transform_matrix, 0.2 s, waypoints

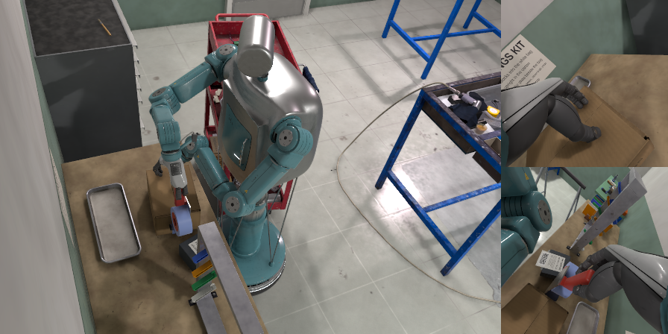R 407 132 316, -7 -19 -98, 20 96 -20, 17, tips 15 30 124, 26 60 125, 4 64 125. L 357 -100 140, -2 -7 -100, -91 42 -1, 53, tips 15 -13 124, 21 -81 126, 4 -82 126. Base. Camera 775 1049 1526, -39 -55 -73, -87 47 11
right matrix: -0.977 0.199 -0.073 0.407 0.209 0.959 -0.190 0.132 0.032 -0.201 -0.979 0.316; gripper: 0.017; thumb: 0.015 0.030 0.124; index: 0.026 0.060 0.125; middle: 0.004 0.064 0.125
left matrix: -0.415 -0.909 -0.024 0.357 -0.907 0.416 -0.067 -0.100 0.071 -0.006 -0.997 0.140; gripper: 0.053; thumb: 0.015 -0.013 0.124; index: 0.021 -0.081 0.126; middle: 0.004 -0.082 0.126
base: 0.000 0.000 0.000

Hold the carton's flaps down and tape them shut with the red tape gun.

right matrix: -0.973 0.213 -0.089 0.407 0.227 0.948 -0.221 0.130 0.037 -0.235 -0.971 0.316; gripper: 0.002; thumb: 0.020 0.068 0.107; index: 0.020 0.037 0.115; middle: 0.004 0.050 0.119
left matrix: -0.414 -0.910 -0.028 0.356 -0.908 0.415 -0.064 -0.099 0.070 -0.001 -0.998 0.136; gripper: 0.054; index: 0.021 -0.080 0.126
